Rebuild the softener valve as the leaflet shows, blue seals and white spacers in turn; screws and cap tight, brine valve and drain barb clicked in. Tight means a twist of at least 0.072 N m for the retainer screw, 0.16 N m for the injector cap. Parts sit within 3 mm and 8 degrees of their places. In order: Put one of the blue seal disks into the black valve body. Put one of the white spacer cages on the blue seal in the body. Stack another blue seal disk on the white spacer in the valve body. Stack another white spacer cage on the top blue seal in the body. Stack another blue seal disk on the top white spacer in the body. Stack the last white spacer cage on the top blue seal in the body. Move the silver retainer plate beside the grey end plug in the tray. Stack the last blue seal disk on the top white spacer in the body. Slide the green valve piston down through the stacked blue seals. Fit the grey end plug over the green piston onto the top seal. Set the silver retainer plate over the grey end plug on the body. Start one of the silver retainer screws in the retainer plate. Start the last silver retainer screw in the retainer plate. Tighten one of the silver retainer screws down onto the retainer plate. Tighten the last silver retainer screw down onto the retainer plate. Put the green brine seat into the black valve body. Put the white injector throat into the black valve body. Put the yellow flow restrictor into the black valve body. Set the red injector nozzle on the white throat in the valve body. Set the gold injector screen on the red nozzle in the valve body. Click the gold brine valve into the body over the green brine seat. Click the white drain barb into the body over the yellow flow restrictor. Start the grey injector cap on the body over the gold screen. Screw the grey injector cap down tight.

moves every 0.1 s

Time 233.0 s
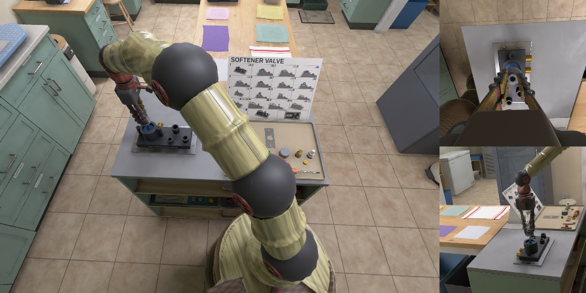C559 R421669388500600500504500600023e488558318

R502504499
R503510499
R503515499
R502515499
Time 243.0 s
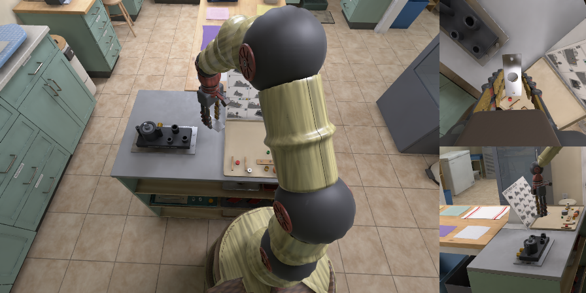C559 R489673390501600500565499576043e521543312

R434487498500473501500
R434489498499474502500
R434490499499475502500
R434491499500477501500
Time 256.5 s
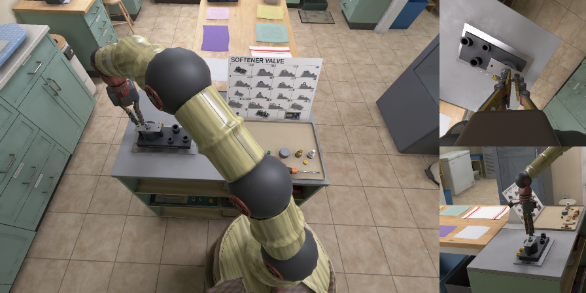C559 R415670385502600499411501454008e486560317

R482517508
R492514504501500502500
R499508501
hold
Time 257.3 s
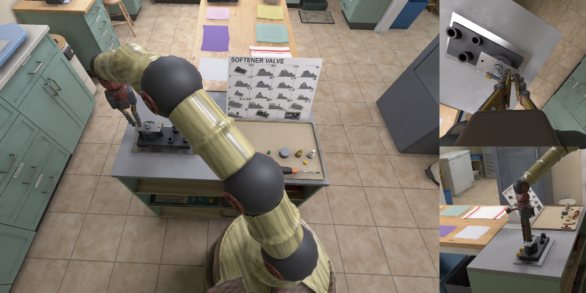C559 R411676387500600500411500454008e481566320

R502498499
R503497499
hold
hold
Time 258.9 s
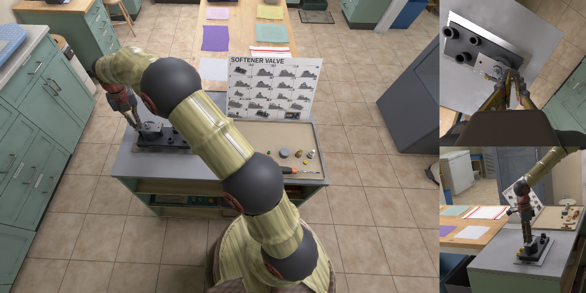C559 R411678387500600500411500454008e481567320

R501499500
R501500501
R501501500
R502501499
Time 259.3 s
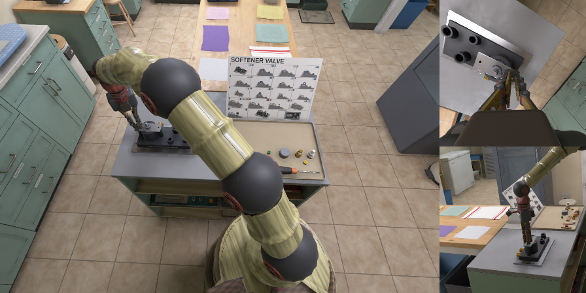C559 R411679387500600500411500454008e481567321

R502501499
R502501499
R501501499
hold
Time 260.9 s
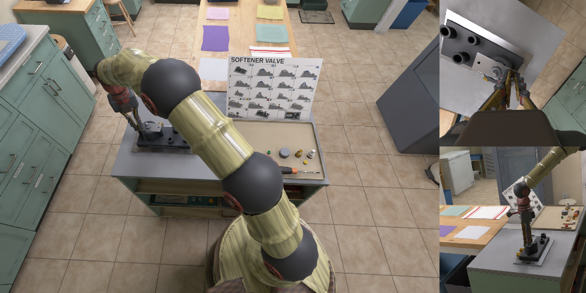C559 R411681387500600500411500454008e481568321

R501500499500518500500
R501499499501535499500
R500499499501549499500
R499499500500557500500
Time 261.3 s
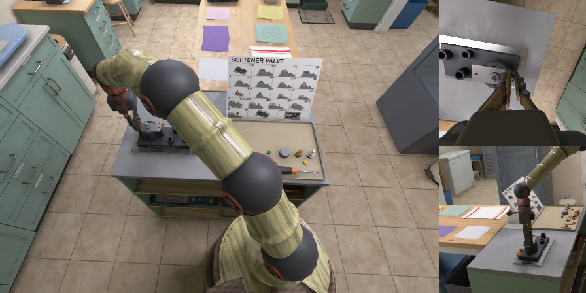C559 R411681387500600500401500484008e480568321

R499499501500561500500
R499499501500562500500
R500499502500562500500
R500499502500562500500
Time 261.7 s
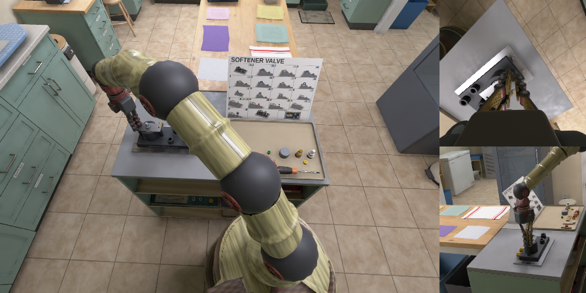C559 R409681388500600500421500562008e480569321

R501499503500561499500
R501499503500561499500
R502499503501562500500
R503499503501562500500
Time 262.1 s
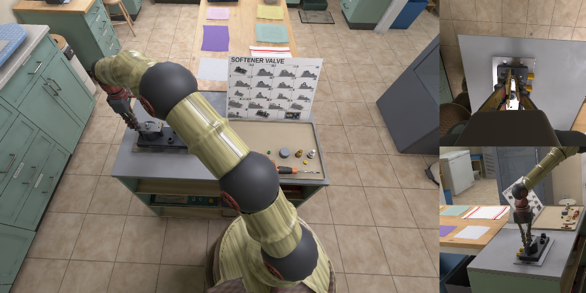C559 R409681389500600500505500600008e479570322

R504499503501561500500
R504499503500561500500
R505499502500561500500
R505499502500562500500
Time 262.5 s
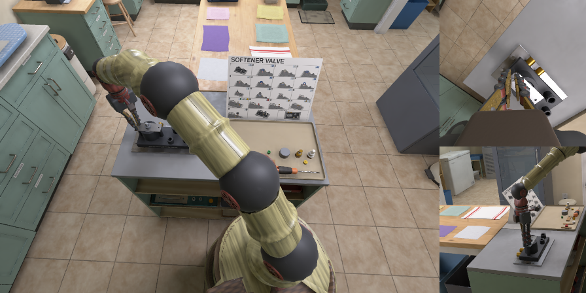C559 R409681390500600500571500570008e479571323

R505499501500561499500
R506498500500561499500
R506498499501561499500
R506498499501562500500
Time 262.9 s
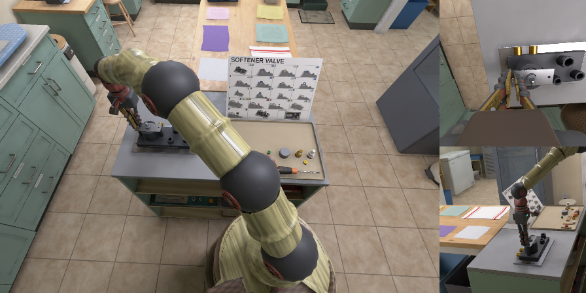C559 R411681390500600500599500483008e480570323

R505498498501561500500
R505498498500561500500
R504498497500561499500
R504498497500561499500
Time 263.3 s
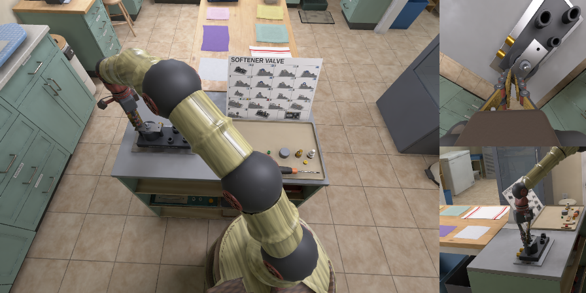C559 R412681390500600500552500415008e481569322

R503498496500561500500
R503498496501560500500
R502498497501555500500
R501498497500547499500
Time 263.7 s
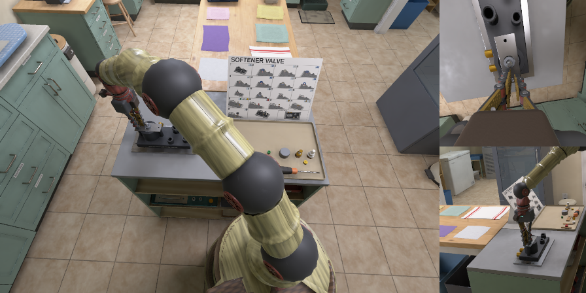C559 R412681389500600500482500402008e481568321

R502498498500529500500
Re494503505
R502498500500502500500
hold
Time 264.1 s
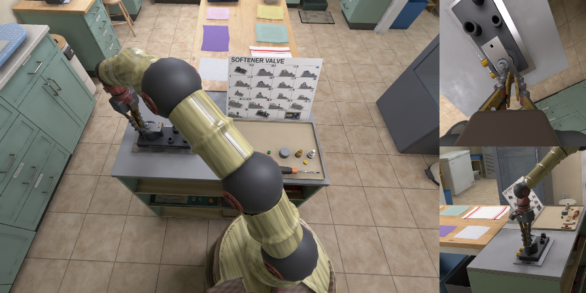C559 R412681388500600500450500414007e481568321

hold
R502498499
hold
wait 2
R502498499500500500507
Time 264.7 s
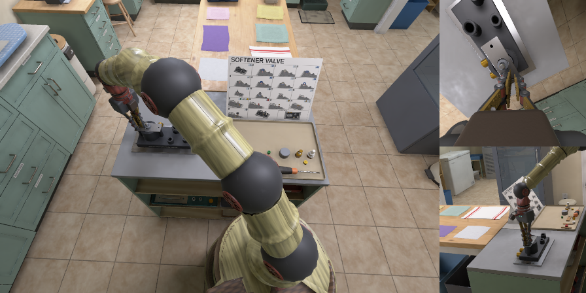C559 R412681388500600500449500414007e481568321

R502498500500499500500
hold
hold
R502498500
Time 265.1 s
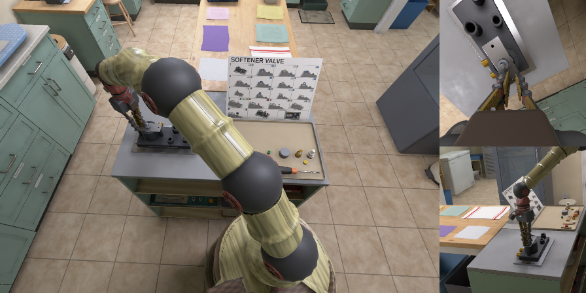C559 R412681388500600500449500414015e481568321

hold
hold
hold
hold
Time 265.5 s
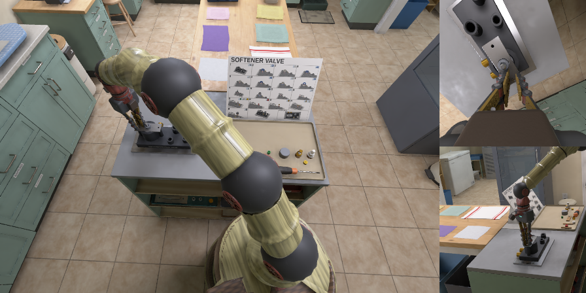C559 R412681388500600500450500414015e481568321

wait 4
R501498499
hold
hold
R501487499500500500503
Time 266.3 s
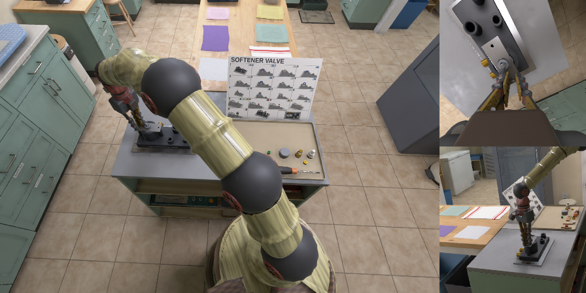C559 R412681388500600500450500414015e481568321

R502476499
R504468498
R511471497500499500500
R526477494500495500500
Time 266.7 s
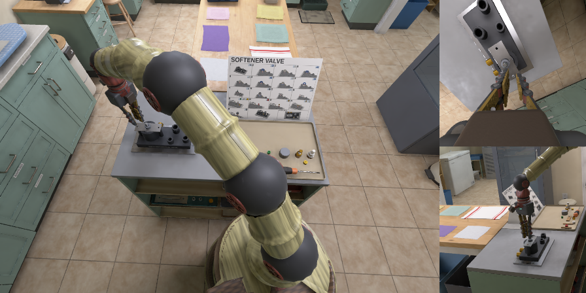C559 R414670387500600500451500413018e484563319

R542484492500490500500
R557491488500481500500
R564494486500472500500
R567498485500465499500
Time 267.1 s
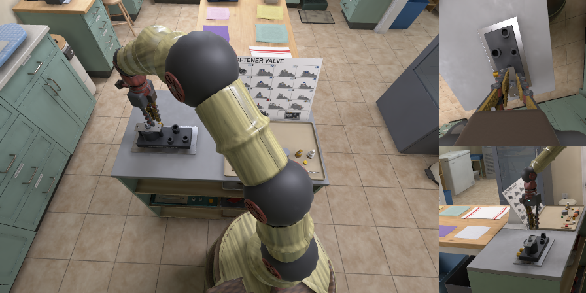C559 R436668383499600501479500402018e496551313

R566500486500461499500
R565502486499458499500
R565503486499455499500
R566504486499452499500
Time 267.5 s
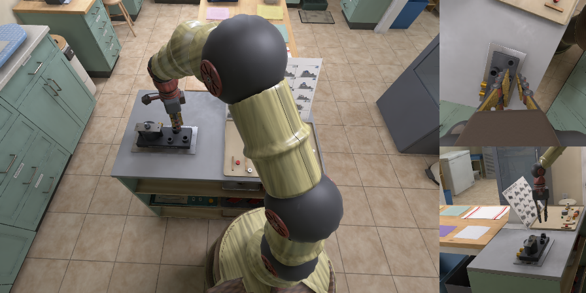C559 R462669378499600500537500407018e510542307

R566504486500450499500
R566506485500449499500
R566507486500448500500
R566508486500448499500
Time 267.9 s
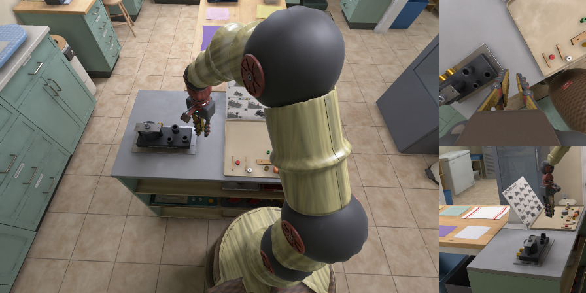C559 R488673372499600500589501454018e522537300

R565509486500449499500
R565510486500450499500
R565511486500451499500
R565512486500453499500
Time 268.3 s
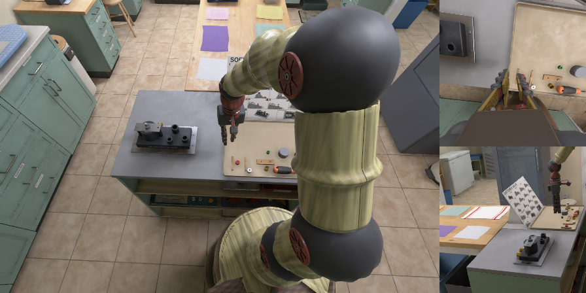C559 R513677367499600500598501521018e532535296

R565514486500456499500
R564516487500460499500
R563518487500464498500
R560521488500470498500
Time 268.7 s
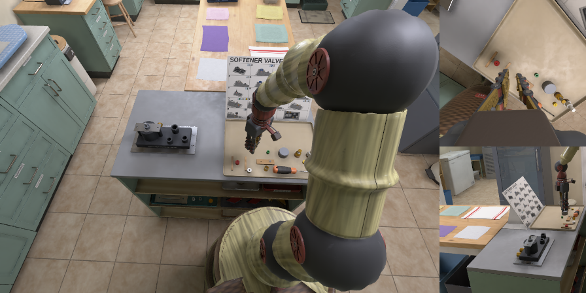C559 R538685362499600500573501568018e540535295

R556523488500476499500
R546525490500486499500
R535525492
R521522495
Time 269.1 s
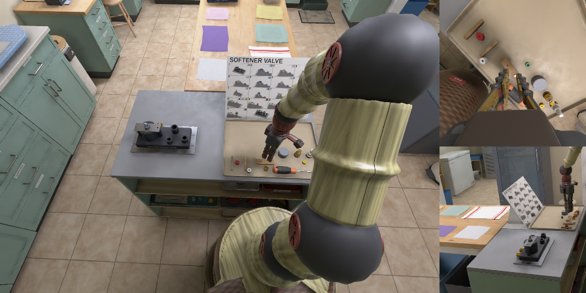C559 R555695358499600500560501580018e546539300

R510516498
R503508500
hold
R500499499
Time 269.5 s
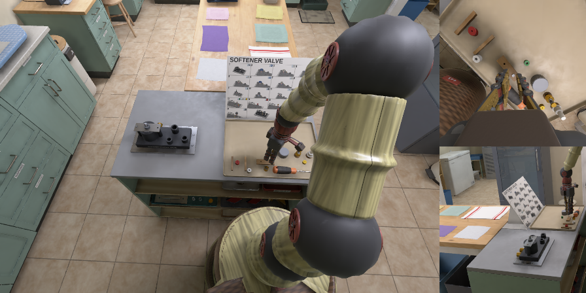C559 R556698358500600500561500580018e548541304

hold
hold
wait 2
R499499500
hold
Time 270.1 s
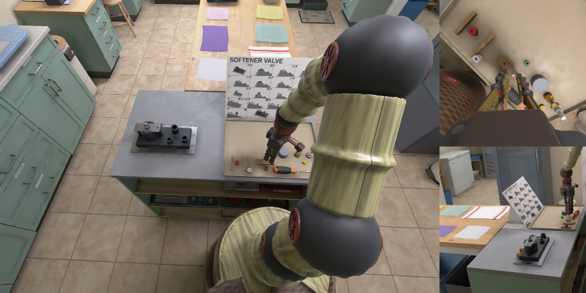C559 R556699358500600500561500580018e548541304

R499499499
hold
hold
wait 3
R500506501
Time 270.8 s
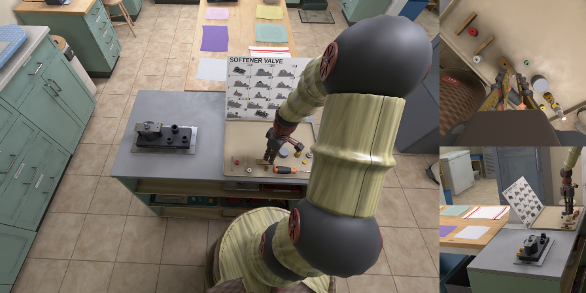C559 R556699358500600500561500579018e548541304

R500512502
R500514501
R500510500
R500505498
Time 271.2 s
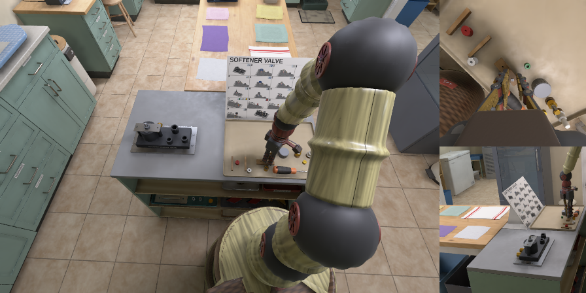C559 R556704359500600499561500579018e549544308

hold
hold
hold
hold
R500499500500499500489
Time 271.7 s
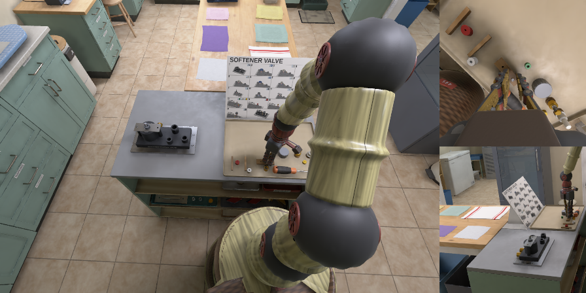C559 R556704359500600500561500579018e549544309

hold
R500498499
hold
hold
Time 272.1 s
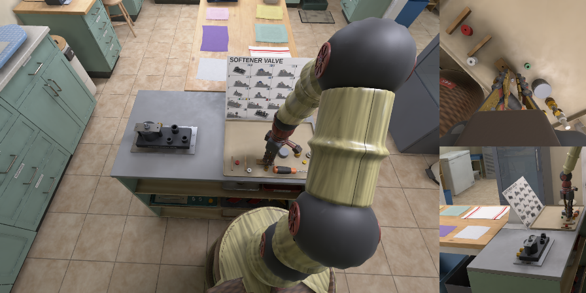C559 R556704359500600500560500580012e549544309

hold
hold
hold
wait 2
R500488499
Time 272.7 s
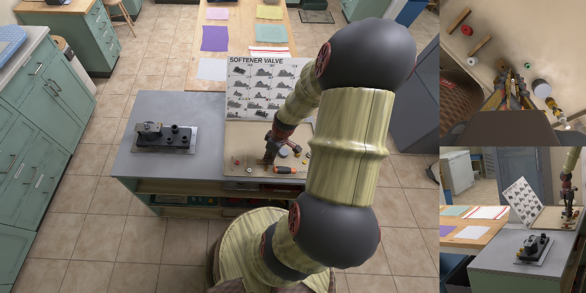C559 R556704359500600500560500580008e549544309

R497477499
R488467502501497500500
R475465503500491500500
R460465509500482500500
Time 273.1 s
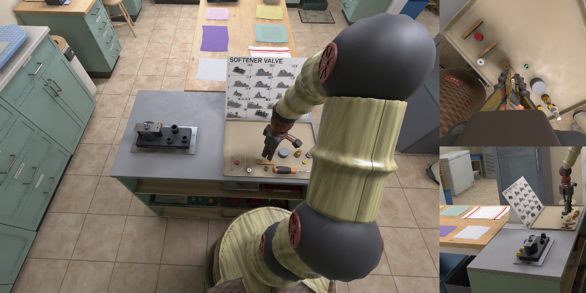C559 R551693360500600500556500583008e545539301

R449468511500474500500
R443473513500466500500
R441477513499462501500
R440481513499458501500
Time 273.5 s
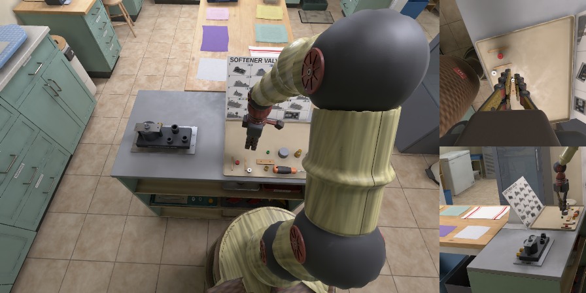C559 R530682365501600500517499599008e538535296

R440483513499455501500
R439484513500452501500
R439486513500451502500
R438487513500450502500
